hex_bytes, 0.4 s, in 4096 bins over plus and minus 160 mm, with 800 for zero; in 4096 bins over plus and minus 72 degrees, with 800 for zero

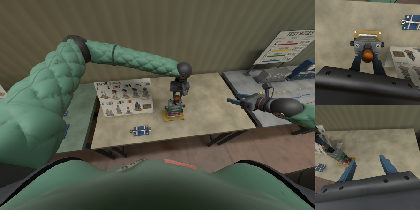R 451 489 387, -38 57 73, 89 0 46, 70. L 130 553 447, 0 100 0, -100 0 7, 30. Base. Head 1 55. Camera 808, 0 82 57, 100 0 0

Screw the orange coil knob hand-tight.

8008008008008008005DE8097F4804800800D47FF6800800800800800
